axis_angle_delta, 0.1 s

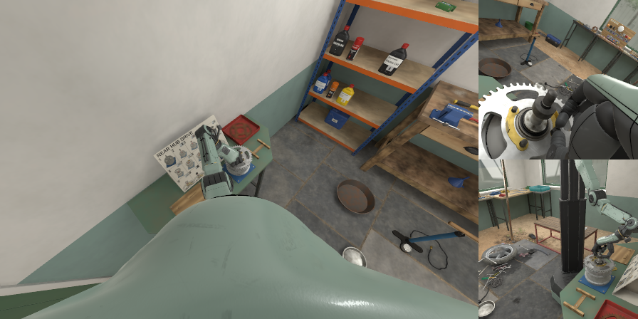R 619 -4 139, 7 -16 -99, -58 -81 9, 0, tips 22 42 128, 25 70 131, 8 52 80, -13 49 72. Base. Head -3 58. Camera 99 -4 992, 53 -3 -85, -5 -100 0

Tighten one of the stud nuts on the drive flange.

position: 0.1 0.1 0.0; rotation: 0.07 -0.01 -1.00 7.6; gripper: 0.0; thumb: 0.1 0.7 -0.4; index: 0.1 -0.9 -0.5; middle: 0.0 0.0 -0.3; ring: 0.0 0.1 -0.2
base: 0.0 0.0 0.0
